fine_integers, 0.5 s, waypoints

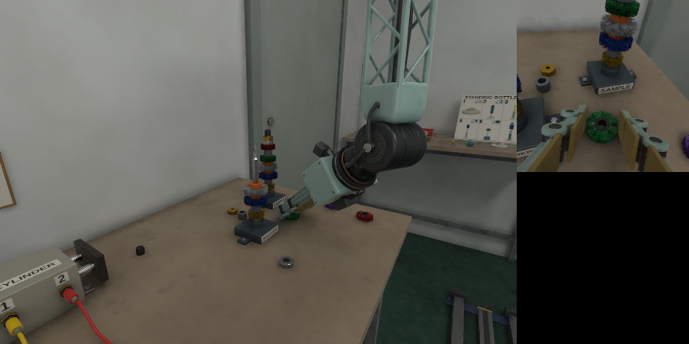R 590 -551 32, 70 -31 -64, -40 -92 0, 48. Camera 266 49 351, 56 -77 -30, -81 -58 -2
58959,-55106,3189,26453,-5464,12279,4770

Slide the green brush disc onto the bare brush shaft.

58940,-54961,4230,26478,-5409,12325,3804
